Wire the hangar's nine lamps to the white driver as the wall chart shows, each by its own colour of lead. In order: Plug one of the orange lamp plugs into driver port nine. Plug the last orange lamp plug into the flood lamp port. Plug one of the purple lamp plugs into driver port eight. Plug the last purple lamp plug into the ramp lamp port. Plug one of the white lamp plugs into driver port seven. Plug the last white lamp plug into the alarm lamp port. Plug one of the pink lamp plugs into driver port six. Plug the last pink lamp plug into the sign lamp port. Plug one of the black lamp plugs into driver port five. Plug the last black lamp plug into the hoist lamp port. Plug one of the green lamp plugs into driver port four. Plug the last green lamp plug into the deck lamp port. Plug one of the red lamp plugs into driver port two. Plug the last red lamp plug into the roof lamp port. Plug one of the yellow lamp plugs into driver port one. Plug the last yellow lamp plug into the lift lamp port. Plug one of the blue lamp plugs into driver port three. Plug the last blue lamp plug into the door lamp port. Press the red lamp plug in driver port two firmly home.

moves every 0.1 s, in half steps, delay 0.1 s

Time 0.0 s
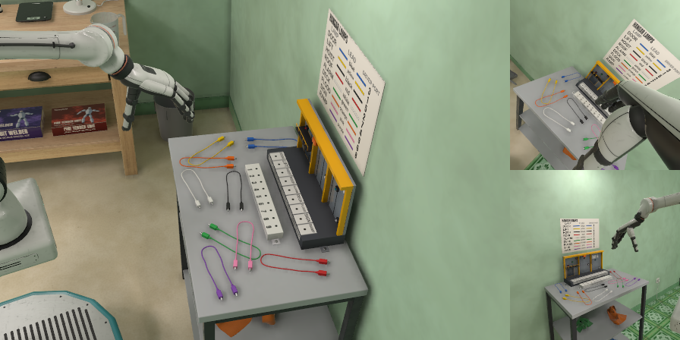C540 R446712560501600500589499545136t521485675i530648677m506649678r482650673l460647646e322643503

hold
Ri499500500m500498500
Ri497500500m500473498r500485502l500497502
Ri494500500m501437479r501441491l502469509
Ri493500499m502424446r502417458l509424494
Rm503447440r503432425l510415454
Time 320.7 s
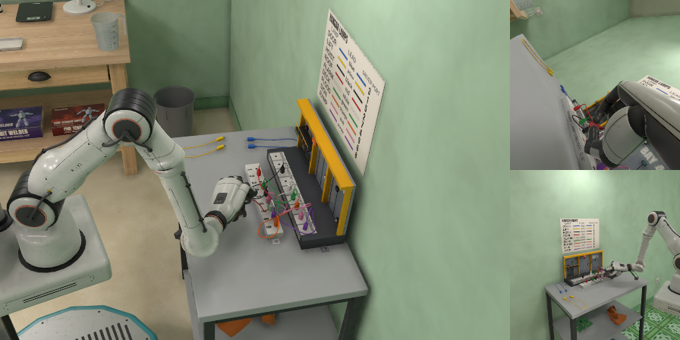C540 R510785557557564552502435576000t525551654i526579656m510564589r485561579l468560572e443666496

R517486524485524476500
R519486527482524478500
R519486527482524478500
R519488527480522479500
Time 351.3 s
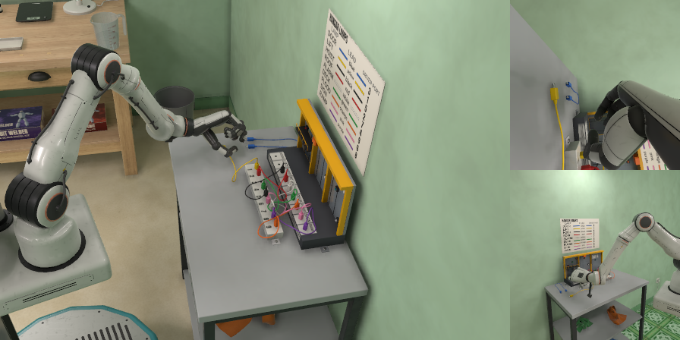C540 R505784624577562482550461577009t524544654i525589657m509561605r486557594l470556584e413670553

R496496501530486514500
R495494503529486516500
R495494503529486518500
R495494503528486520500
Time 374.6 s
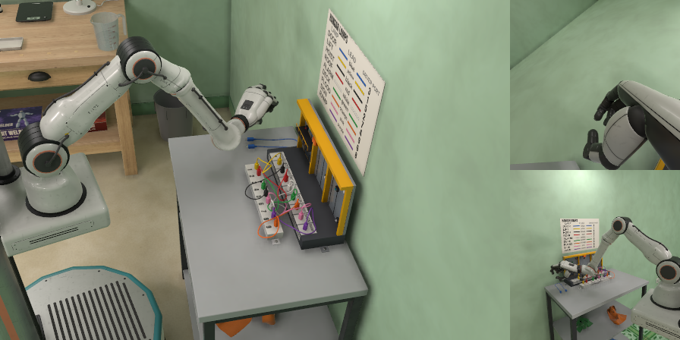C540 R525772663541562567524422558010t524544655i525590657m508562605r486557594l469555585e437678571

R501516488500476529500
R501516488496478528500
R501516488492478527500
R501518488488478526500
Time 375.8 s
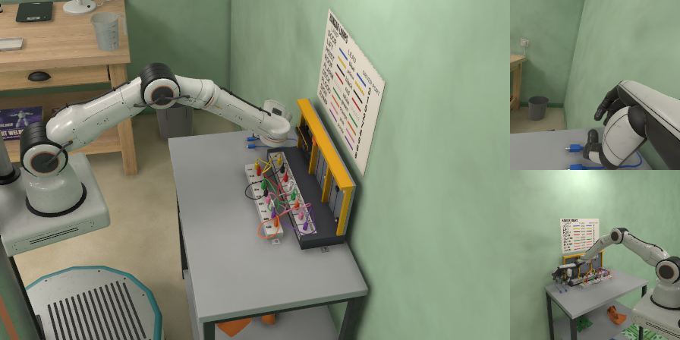C540 R521787656474585545533464587010t524544655i525590657m508562605r486557594l469555585e447693568

R498514491469502510500
R497512493472504508500
R499510494474504507500
R497506495479504504500
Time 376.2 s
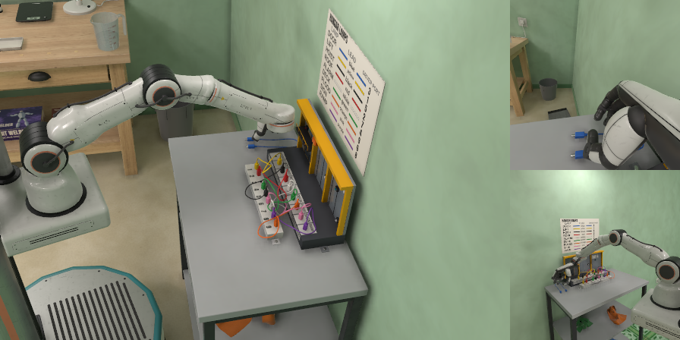C540 R521791653465590526536488592010t524544655i525590657m508562605r486557594l469555585e447695571

R496504497484502501500
R498500498
R500498498498500500500
hold
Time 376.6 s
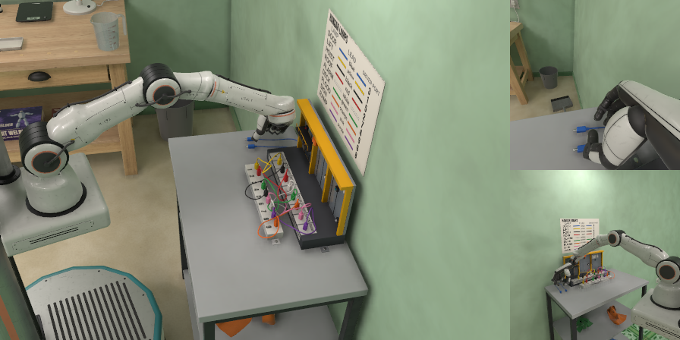C540 R520793652463592515538500592010t524544655i525590657m508562605r486557594l469555585e447696573

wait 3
R498498500
hold
hold
R498498500
hold
hold
R484508509500496500500
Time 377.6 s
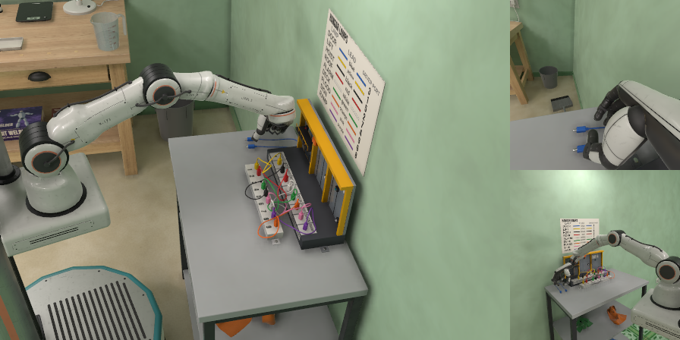C540 R520793652463592515538500592010t524544655i525590657m508562605r486557594l469555585e447696573

R470520518500492500500
R467530522500490500500
R474528517500490500500
R484528509
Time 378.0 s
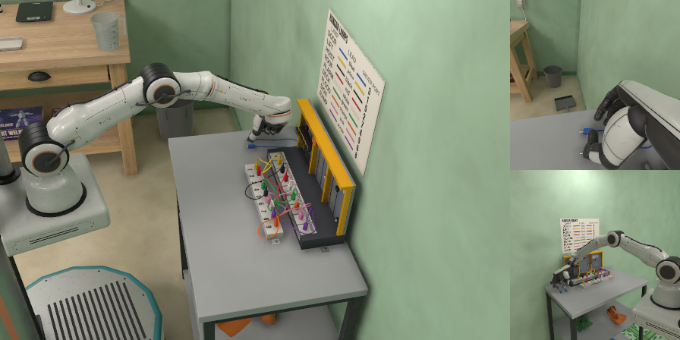C540 R516797655463592513534500594010t524544655i525590657m508562605r486557594l469555585e446697576

R493520503
R499512506
R503504513
R505498517
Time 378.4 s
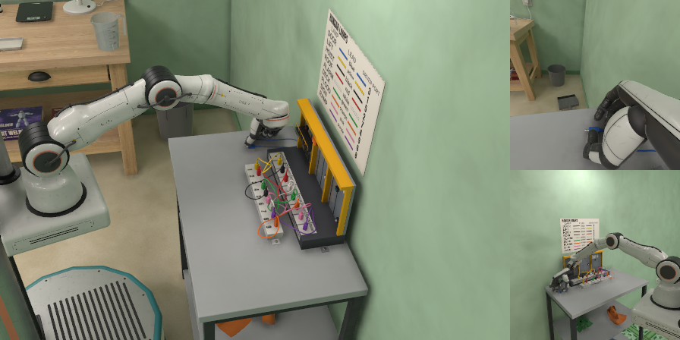C540 R514802658462592512531500595010t524544655i525590657m508562605r486557594l469555585e447701578

R505496517
R505498517500500498500
R507498516
R507502508
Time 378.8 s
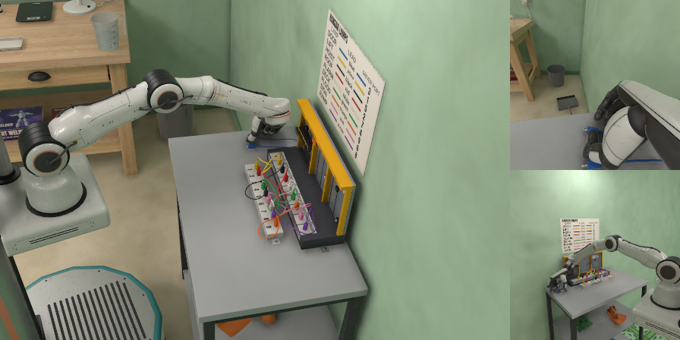C540 R515802662463592512531500595010t524544655i525590657m508562605r486557594l469555585e447705579

R504508501
R502508498
R501506496
hold
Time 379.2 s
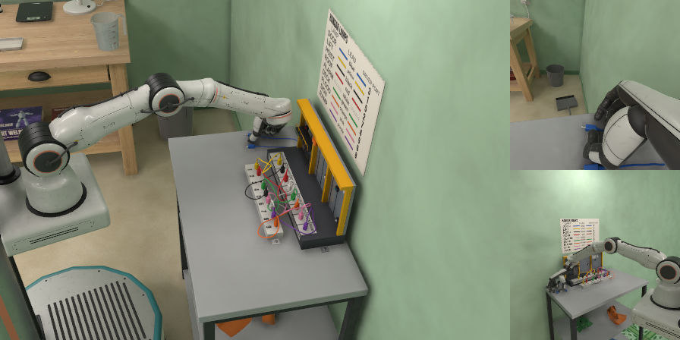C540 R516803663463592512531500595010t525544655i525590657m508562605r486557594l469555585e448707580

hold
Rt500499500
hold
Rt500502500i500497500
R492500498t499505500i500495500
R486502497
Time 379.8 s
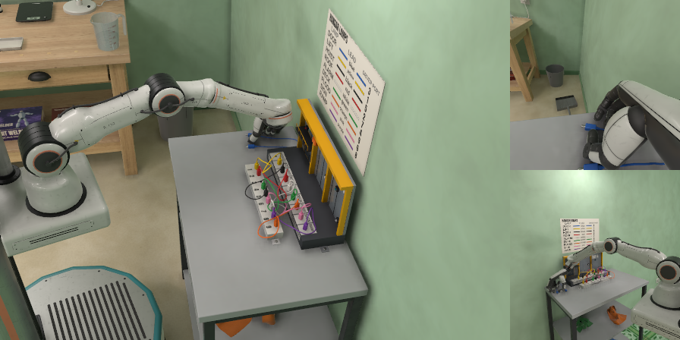C540 R516804662463592512531500595010t525544655i525589657m508562605r486557594l469555585e448707580

Rt500503500i501495500
R494500499t500502500i500495500
Ri500495500
Rt500502500i500495500
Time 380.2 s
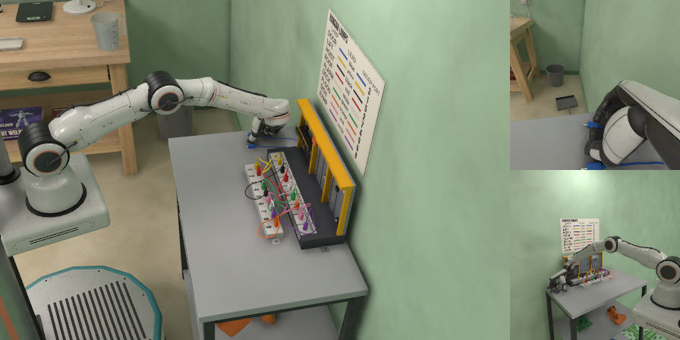C540 R515804662463592512531500595001t524550654i526582657m508562605r486557594l469555585e447705580

Rt500499500i500499500
Rt501504498i501495497m500500498r500500498l501500498
Rt501510495i502490494m500500495r500500496l501501496
Rt502513494i503487493r500500496
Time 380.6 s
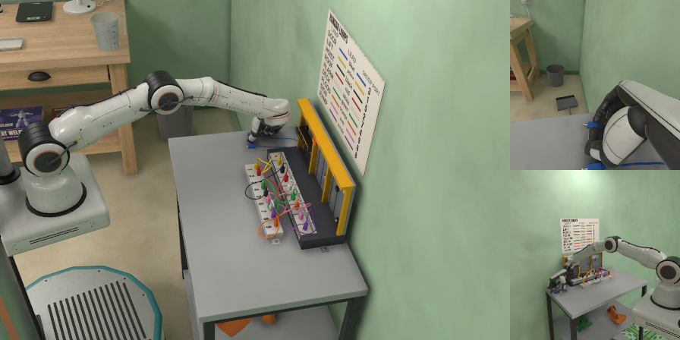C540 R515804662463592512531500595000t524550654i526581656m509562605r486557593l470555584e447705580

Rt501508497i501492496m500500495r500500496l501501496
Rt500504499i500496498m500500496r500500496l501501497
R498494498m500500496r500501496l501501497
R499472496502500498500m500500496r500501496l500501497
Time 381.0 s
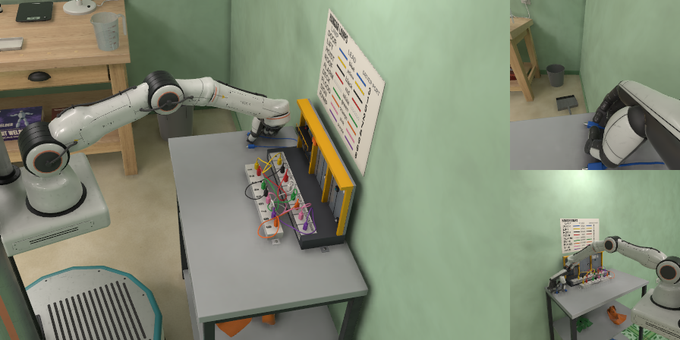C540 R515804662463592512531500595000t525551653i526580656m509562598r486557588l470557579e447705580

R499446494505504497500t500506498i501494498m500500496r500501496l500501497
R499434487513510497500m500500496r500501496l500501497
R498440481519518498500i501493497m500500496r499501496l500501497
R497448475521524496500t501506498m500501497r499501497l500501497
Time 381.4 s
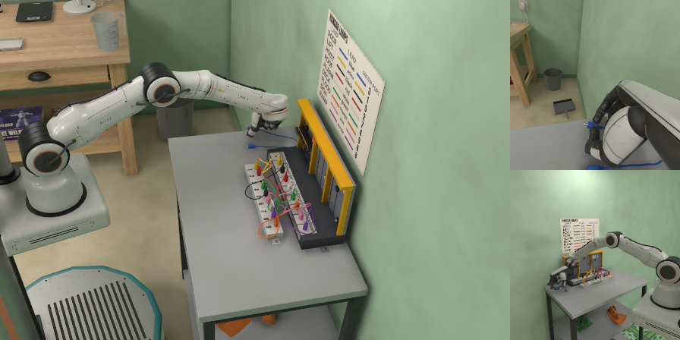C540 R515795662465592518535495594000t524552654i526580656m509562593r486558583l470558575e445696577

R495450474520526494500i501494497m500502498r499502498
R496448472518528492500m500502498
R495444474515528489500t501507497i501493496r500502499
R494440478511528486500t501509496i502491495
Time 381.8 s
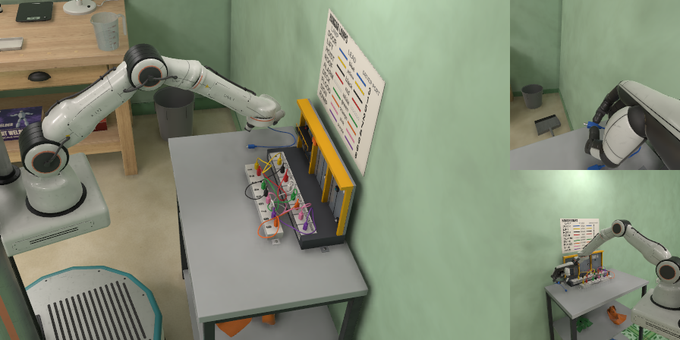C540 R515782657478589540554477581000t524552654i526580656m509564589r486560580l469559572e435674568

R495434485508528483500t501510496i502490495
R494428491506526479500t501512495i502489494
R493424494503524476500t501513494i502487493
R495420497501524476500t502514494
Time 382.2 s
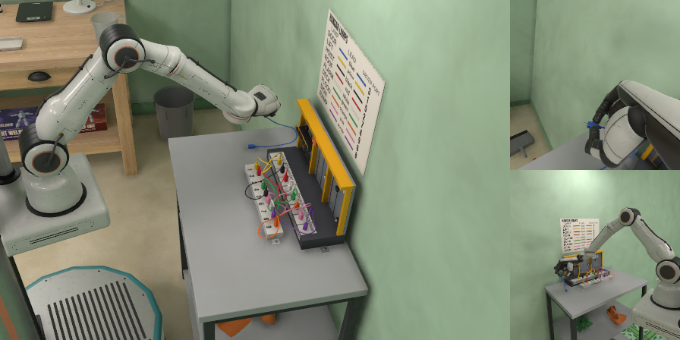C540 R516767654501587549565463566000t524552654i526580656m509564589r486561579l469559572e421659565

R496414499499522473500
R494406501499518473500
R493402503498516471500
R495400503498514469500
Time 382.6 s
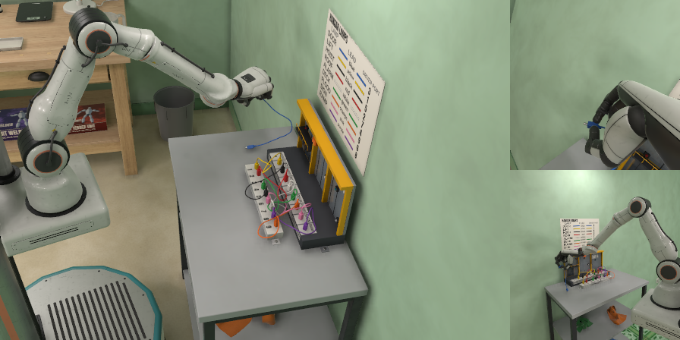C540 R516747653526584547567449555000t524552654i526580657m509564589r486561579l469559572e405650561

R495404503498512469500
R498402502497510467500
R498404502497510467500
R495406503497510465500
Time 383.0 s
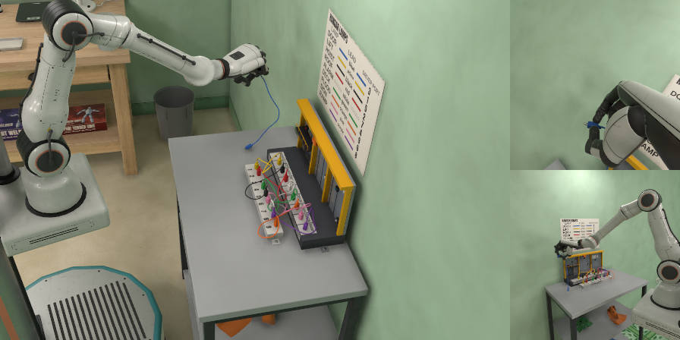C540 R517729653547578542559437550000t524552654i526580657m509564589r486561579l469559572e396646559

R494416501495510464500
R488428499491510465500
R477444495488510469500
R459460489484512468500
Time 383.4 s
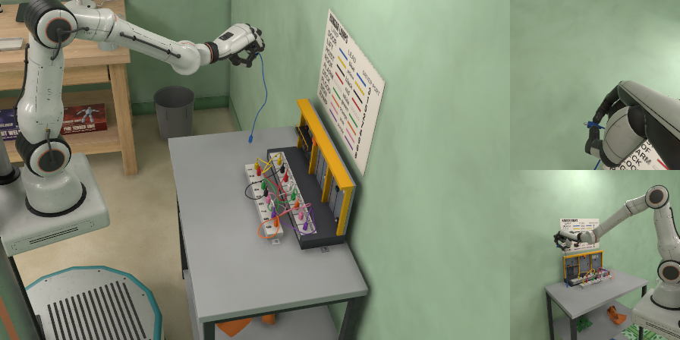C540 R516710653568565535546426549000t524552654i526580657m509564589r486561579l469559572e388643556

R446478485481512472500
R438490483479512473500
R437496481477514475500
R441500481474514478500
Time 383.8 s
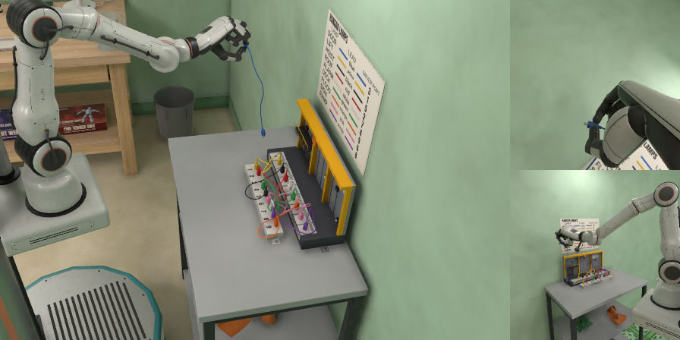C540 R506704649583552520534424555000t524552654i526580657m509564589r486561579l469559572e380641552

R442500484472514480500
R446498486472514480500
R450498487473514482500
R450500487471514484500
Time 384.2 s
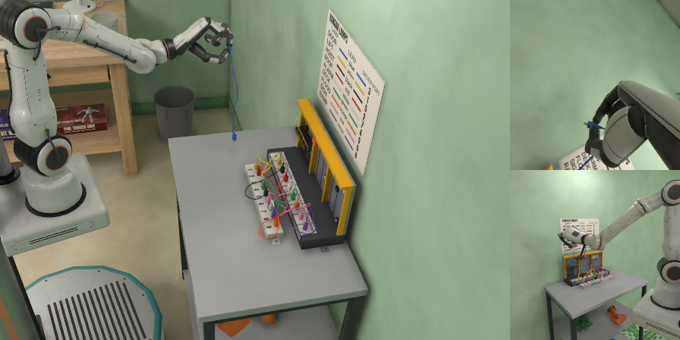C540 R493704644592538499528432568000t525552654i526580657m509564589r486561579l469559572e374641548

R446500485470512486500
R431508479477504491500
R415520476484494497500
R415540476487488501500
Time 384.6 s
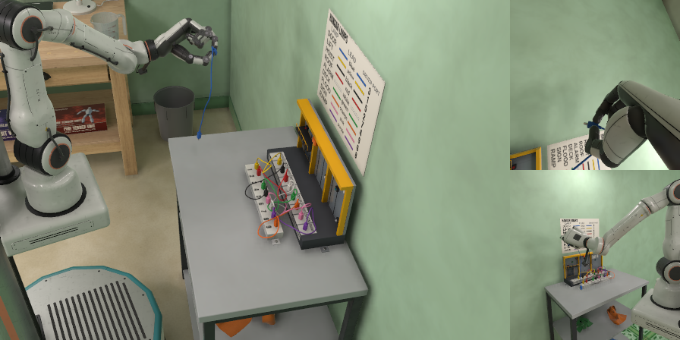C540 R479705640595529488527444578000t525552654i526580657m509564589r486561579l469559572e370640542

R431562479487488505500
R467580481484496509500
R499590477481502510500
R528590473481508510500
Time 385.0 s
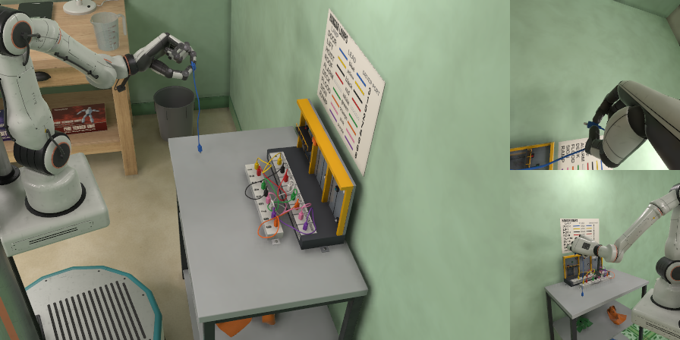C540 R467717635595531491524452585000t525552654i526580657m509564589r486561579l469559572e369640539

R544584466482512508500t501511494i502488493
R555574461484516509500t502513494i503487493
R558566457486518509500
R563564454488518508500
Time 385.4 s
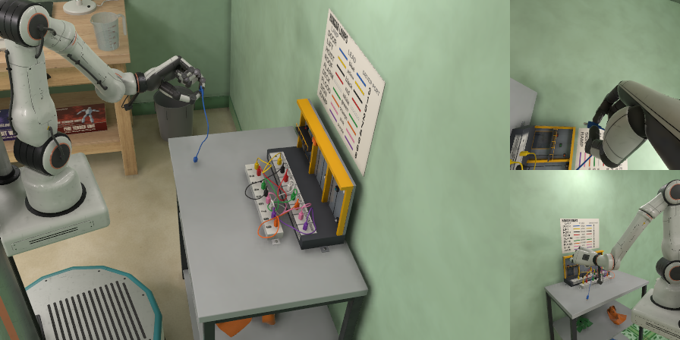C540 R477738626590535476536467588000t525552654i526580657m509564589r486561579l469559572e378642555

R568560451491518506500
R570552447492520507500
R572546448495520505500
R572542448495520503500
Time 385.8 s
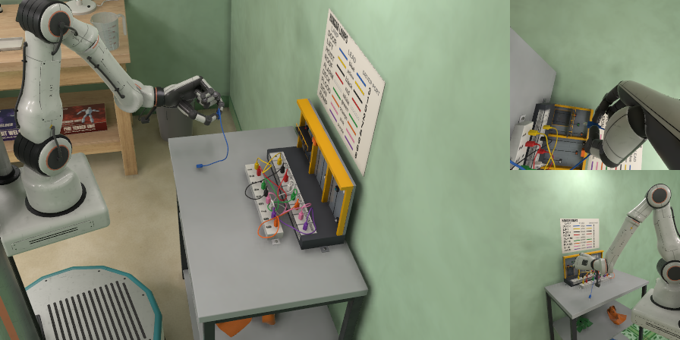C540 R492751614584538460550476583000t525552654i527580657m509564589r486561579l469559572e389645565

R573542446495520503500
R575542444498518502500
R575542444498518502500
R570542447498516502500
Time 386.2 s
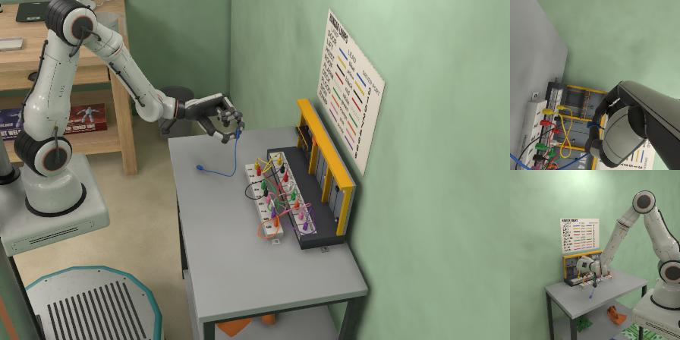C540 R505760603577538448561480576000t525552654i527580657m509564589r486561579l469559572e398650570

R565542454500514502500
R555544461500512502500
R543542468498510502500
R529540478498506502500
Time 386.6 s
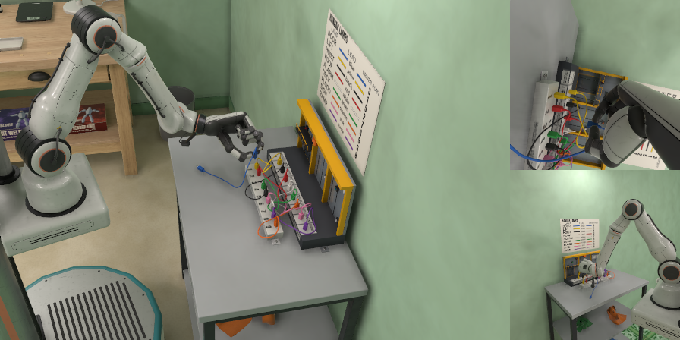C540 R520772591568539438571484568000t525552654i527580657m509564589r486561579l469559572e414659575

R519534488500502502500
R509518496500500500500
hold
Rt501511495i501488494
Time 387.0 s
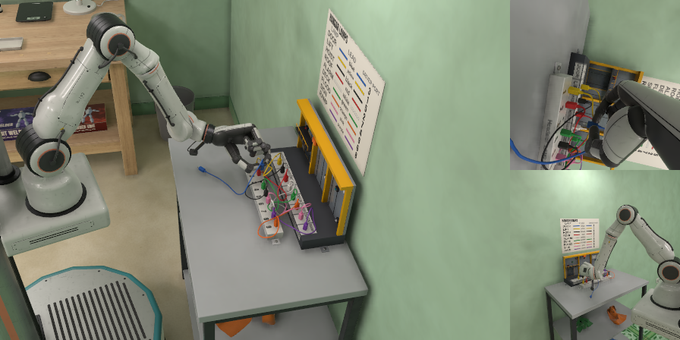C540 R524778589566539436573485566000t525552654i527580657m509564589r486561579l469559572e418662577

Rt500506498i500492497
R498498498i500493497
hold
hold
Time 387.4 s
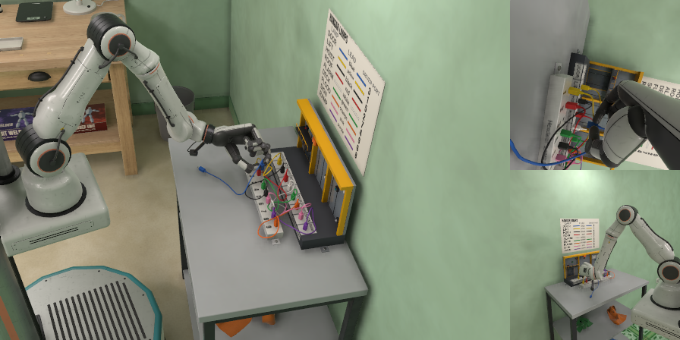C540 R524778589566539436573485566000t524552654i526580657m509564589r486561579l469559572e418662576

R487508503
R476520509500500502500t501509496i502490495
R480532506497500504500t501511495i502489494
R494540501t502513494i503487493
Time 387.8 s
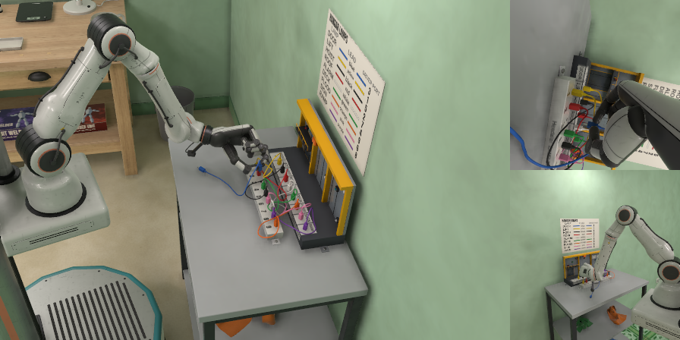C540 R522780590566539436573486567000t524552654i526580657m509564589r486561579l469559572e418663578

R500538498t501510496i502490495
R503528495
R506516491t501512495i502488494
R507508487t502514493i503486492
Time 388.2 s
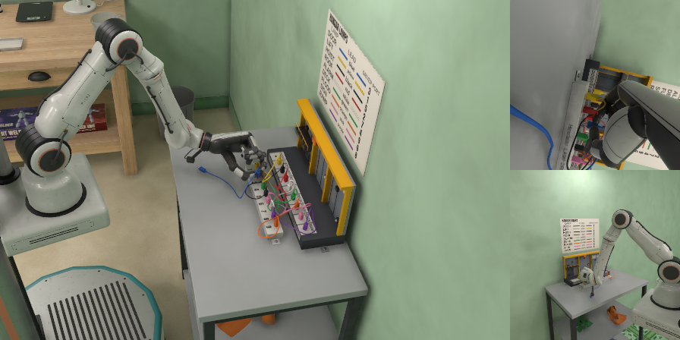C540 R522788589566539435573487567000t524552654i526580657m509564589r486561579l469559572e422668581

R508504483t502516492i503484491
R508502481t502518491i503482489
R506498481t502514493i502486492
R504498482t501509496i502490495m500500499r499501499l500501499
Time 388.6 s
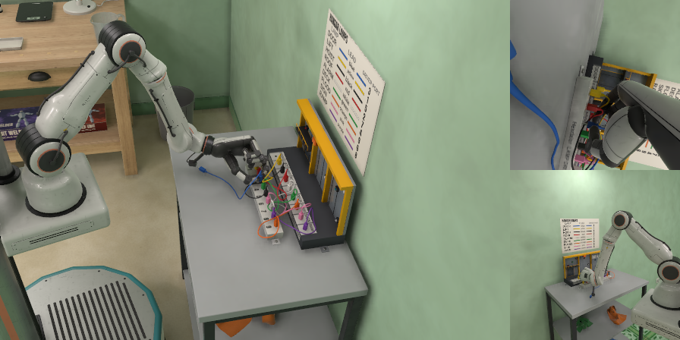C540 R523789587565539435573487567000t524552654i526580657m509564589r486561579l469559572e424669580

hold
R501498496
R500496510m500500501l501499501
R500496520
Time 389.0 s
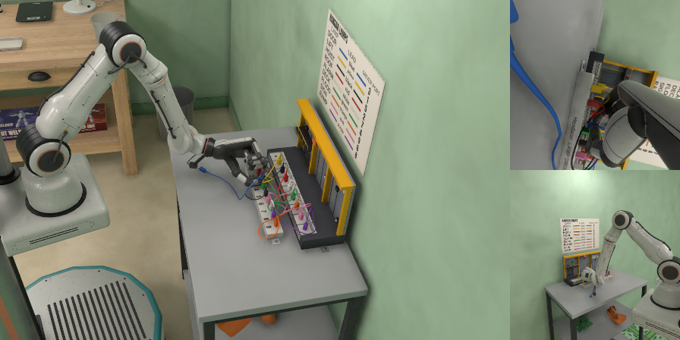C540 R524789585566539436573487567000t524552654i526580657m509564588r485561579l468560571e424669579

R498496518t501511495i502489494
R498496512t501510496i502490495
R497500505
R498504502
